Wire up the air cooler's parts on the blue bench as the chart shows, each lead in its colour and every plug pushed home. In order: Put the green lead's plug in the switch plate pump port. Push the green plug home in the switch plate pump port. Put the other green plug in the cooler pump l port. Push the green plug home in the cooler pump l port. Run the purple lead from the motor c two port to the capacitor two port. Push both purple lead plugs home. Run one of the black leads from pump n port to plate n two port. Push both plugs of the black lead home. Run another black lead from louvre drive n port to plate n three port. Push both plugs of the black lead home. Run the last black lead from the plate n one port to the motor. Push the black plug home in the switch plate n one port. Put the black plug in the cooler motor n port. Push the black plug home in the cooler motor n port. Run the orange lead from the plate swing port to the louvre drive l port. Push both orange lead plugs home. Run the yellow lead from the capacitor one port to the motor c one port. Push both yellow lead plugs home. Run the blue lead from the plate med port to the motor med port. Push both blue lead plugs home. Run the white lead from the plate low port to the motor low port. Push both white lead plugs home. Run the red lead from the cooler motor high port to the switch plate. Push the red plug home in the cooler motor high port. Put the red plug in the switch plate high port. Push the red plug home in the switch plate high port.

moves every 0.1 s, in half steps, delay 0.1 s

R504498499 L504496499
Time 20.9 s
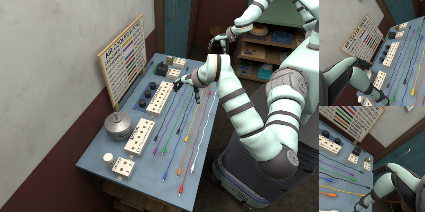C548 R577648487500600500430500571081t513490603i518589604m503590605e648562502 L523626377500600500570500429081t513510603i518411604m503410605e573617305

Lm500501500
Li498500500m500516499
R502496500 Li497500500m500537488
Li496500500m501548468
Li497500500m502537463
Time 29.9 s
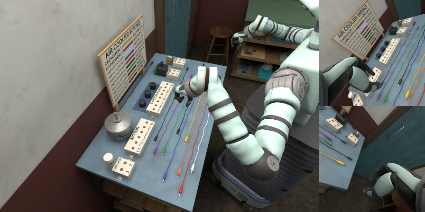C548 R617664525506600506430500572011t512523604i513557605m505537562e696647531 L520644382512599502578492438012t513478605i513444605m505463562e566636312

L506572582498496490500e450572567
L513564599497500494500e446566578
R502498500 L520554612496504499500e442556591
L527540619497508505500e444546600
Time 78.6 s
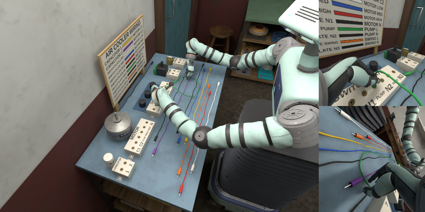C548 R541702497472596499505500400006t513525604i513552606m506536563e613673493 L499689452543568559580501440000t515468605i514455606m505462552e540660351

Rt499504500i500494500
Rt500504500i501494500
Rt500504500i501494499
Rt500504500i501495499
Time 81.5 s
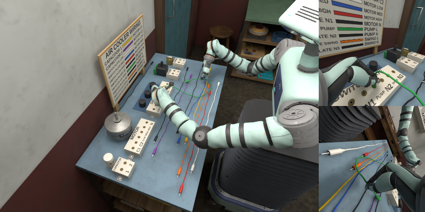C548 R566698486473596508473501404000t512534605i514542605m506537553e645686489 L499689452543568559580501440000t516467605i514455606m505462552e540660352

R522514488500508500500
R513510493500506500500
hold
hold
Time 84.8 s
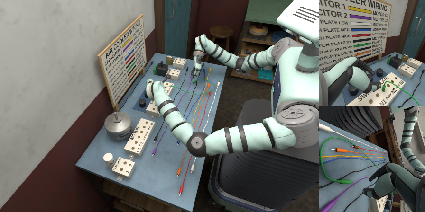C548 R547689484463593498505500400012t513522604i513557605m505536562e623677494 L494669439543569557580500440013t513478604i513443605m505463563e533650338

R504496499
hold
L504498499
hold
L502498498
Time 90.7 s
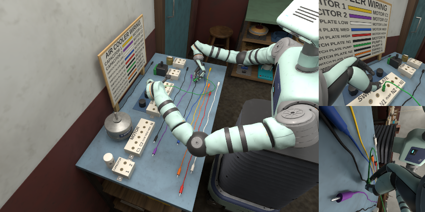C548 R554699489448571452568500427000t513533603i514552605m506537553e627671502 L494669439543569557580500440013t513478604i513443605m505463563e533650338

hold
hold
R502492498498502498500 L517498503
R502486498495508493500 L536496509
R504478497491514487500 L556496518
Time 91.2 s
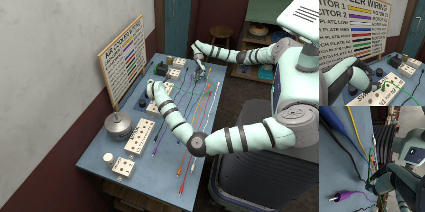C548 R554698489449571452567498426000t513533603i514552605m506537553e627670503 L497669440543570557580500440013t513478604i513443605m505463563e533651337

R506470499487520484500 L569498529
R506466497484524481500 L553502543
R504466497484524479500 L529504554
R504466499482526479500 L504508560
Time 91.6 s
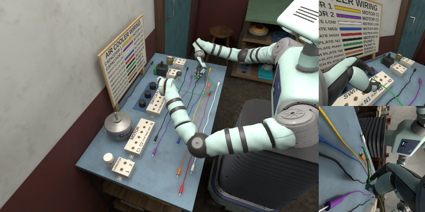C548 R555692488450573453555484418000t513533603i514552605m506537553e629669504 L507669447543570557580500440013t513478604i513443605m505463563e534652339

R504464499482526481500 L487508558
R504464497484524481500 L485504540
R503464495482524479500 L492500520
R506464497482524479500 L497498505
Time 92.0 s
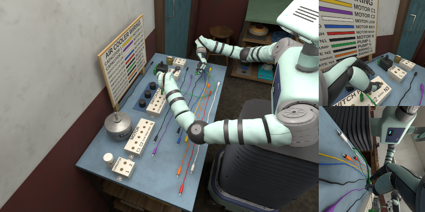C548 R555685489453575453535466412000t513533603i514552605m506537553e633667506 L506672459544569557580499439013t513478604i513443605m505463563e535651352

R506464497484524479500 L500496498
R504466497484526481500
R504466497482526481500
R506464497482524479500 L502496498
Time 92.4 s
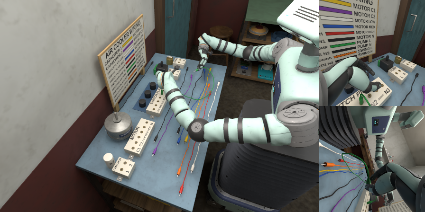C548 R556677489456576452507450414000t513533603i514552605m506537553e639666508 L505672460544569557580500440013t513478604i513443605m505463563e536651353

R506466497484524479500
R502468498484524481500
R498472500482524481500
R493478503482526481500
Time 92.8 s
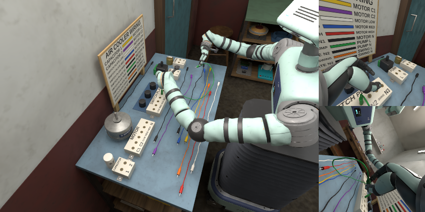C548 R557671488460577450486441420000t513533603i514552605m506537553e643665509 L505672460544569557580500440013t513478604i513443605m505463563e536651353

R487486505484526479500
R483490505484524479500
R479494506484524481500
R479494508484526481500
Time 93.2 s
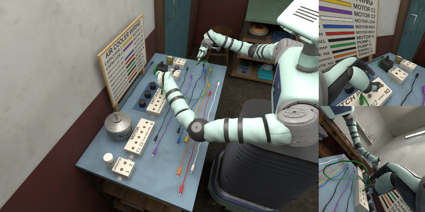C548 R554668490462577448461436434000t513533603i514552605m506537553e645664510 L505672460543569557580500440013t513478604i513443605m505463563e536651353

R479494508484526481500
R481494508484526481500
R481494508484526479500
R479494506484526479500
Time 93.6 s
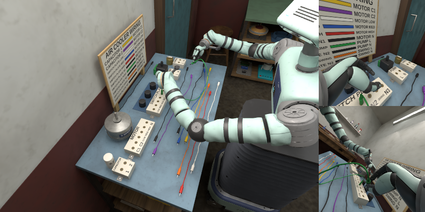C548 R548668492464576445437437454000t513533603i514552605m506537553e646663511 L505672460544569557580500440013t513478604i513443605m505463563e536651353

R479494506484526481500
R479494508484526481500
R479494508484526481500
R481494508484524481500
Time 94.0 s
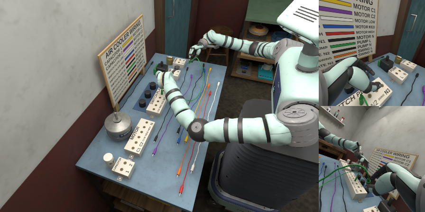C548 R544667494466574443422443473000t513533603i514552605m506537553e646660512 L505672460543569557580500440013t513478604i513443605m505463563e536651353

R479494508484524479500
R475496509484524479500
R471496510486522480500
R456498513488518478500
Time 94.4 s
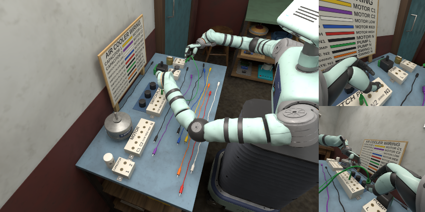C548 R538667496467572439411455495000t513533603i514552605m506537553e645655515 L505672460543569557580500440013t513478604i513443605m505463563e536651353

R438502518489512476500
R430512520489506476500
R432524519491502475500
R450538514491500473500
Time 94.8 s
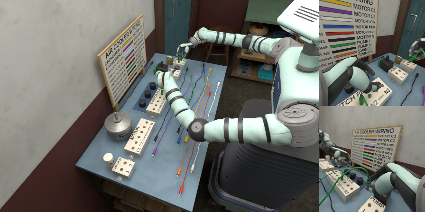C548 R526669500475572435404472507000t513533603i514552605m506537553e631651515 L505672460543570557580500440013t513478604i513443605m505463563e536651353

R469548508490500471500
R484548503493500475500
R492542500496500480500
R496528499497502486500
